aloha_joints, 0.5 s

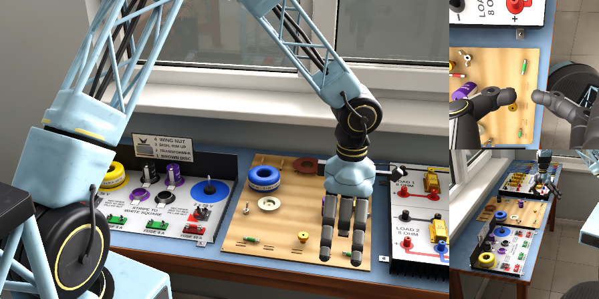R joints 0 41 -33 113 35 37 111, 601 -265 91, -1 -1 -100, -97 -24 1, 21, tips 0 -24 158, 30 123 159, 0 21 160, -30 125 157. Torso joints 505. Base. Camera -294 -512 841, 73 44 -52, 49 -87 -4
[-0.004, 0.709, -0.578, 1.969, 0.609, 0.650, 1.930, 0.14, 0.000, -0.024, 0.158, 0.030, 0.123, 0.159, 0.000, 0.021, 0.160, -0.030, 0.125, 0.157, 0.505, 0.000, 0.000, 0.000]

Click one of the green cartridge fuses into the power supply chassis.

[0.001, 0.743, -0.614, 1.939, 0.660, 0.669, 2.045, 0.14, 0.000, -0.024, 0.158, 0.030, 0.125, 0.157, 0.000, 0.021, 0.160, -0.030, 0.125, 0.157, 0.505, 0.000, 0.000, 0.000]
